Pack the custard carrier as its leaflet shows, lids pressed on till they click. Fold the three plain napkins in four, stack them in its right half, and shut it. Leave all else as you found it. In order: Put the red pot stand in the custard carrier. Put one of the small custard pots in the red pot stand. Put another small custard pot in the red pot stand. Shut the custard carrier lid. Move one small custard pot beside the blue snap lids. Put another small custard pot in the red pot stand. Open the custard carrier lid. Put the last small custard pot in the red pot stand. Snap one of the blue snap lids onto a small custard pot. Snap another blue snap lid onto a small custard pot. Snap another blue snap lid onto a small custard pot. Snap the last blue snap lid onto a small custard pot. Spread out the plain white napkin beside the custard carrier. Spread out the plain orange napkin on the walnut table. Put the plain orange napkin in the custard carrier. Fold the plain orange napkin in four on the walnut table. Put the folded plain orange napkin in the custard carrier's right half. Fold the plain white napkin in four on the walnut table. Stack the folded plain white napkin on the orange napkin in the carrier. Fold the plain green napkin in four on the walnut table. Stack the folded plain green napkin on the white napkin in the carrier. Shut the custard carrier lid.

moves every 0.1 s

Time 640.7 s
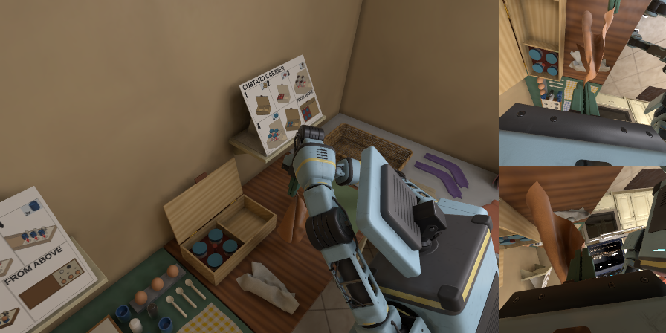C540 R563735458465542416592497460002e657733508 L538692444479595477575500434002e555660382

R512489508508503496500 L502501493
R512488508508503496500 L502501493
R511487507507503495500 L503500493
R510488506508503495500 L503501493
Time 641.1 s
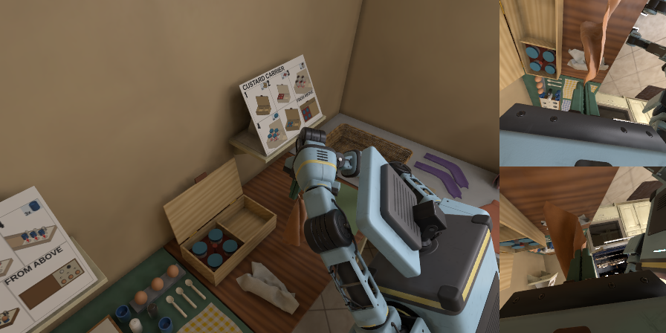C540 R568730461465554424589496456002e661725510 L539693441479595476575500434002e553658379

R510488506508503495500 L503502493500500501500
R510488506508504495500 L502502493e499494492
R510488506507504496500 L502502493499500500500e499495493
R509488506507503496500 L503503493
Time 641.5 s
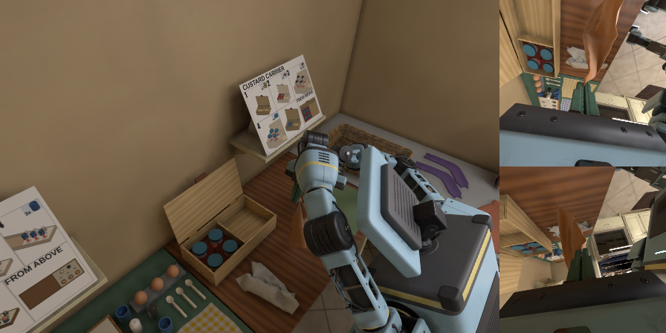C540 R573724463465565432587495450002e664717511 L541694438478594475575500434002e552656376

R508489506508503495500 L503504493
R508489505508503495500 L502505493
R508489504508503495500 L502506493
R508490504508503495500 L503507493
